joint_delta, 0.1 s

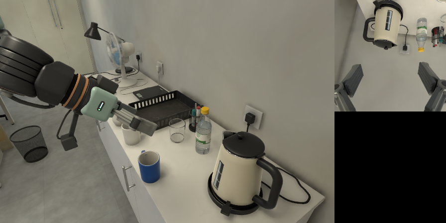R joints 75 3 98 46 -80 101, 271 -366 364, 76 -9 -64, -1 99 -15, 96. Torso joints 567. Base. Camera 148 -705 596, 41 76 -51, 87 -50 -4

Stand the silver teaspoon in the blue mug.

R448484542472508437488
